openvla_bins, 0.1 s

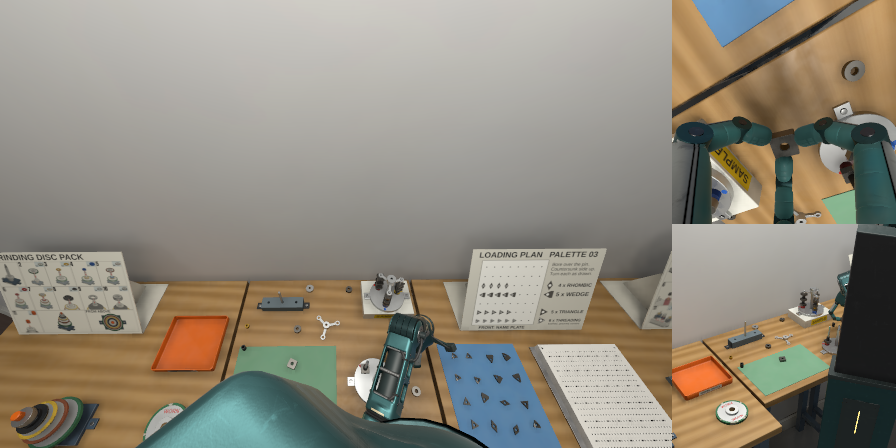R 221 378 768, 0 69 72, -84 39 -37, 25, tips 0 -23 136, 18 10 136, -17 10 136. Base. Head 50 46. Camera 1729, 0 -69 -72

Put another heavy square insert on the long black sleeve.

115 125 117 128 125 124 18 128 128 128 128 128 128 128 128 128 128 128 128 128 128
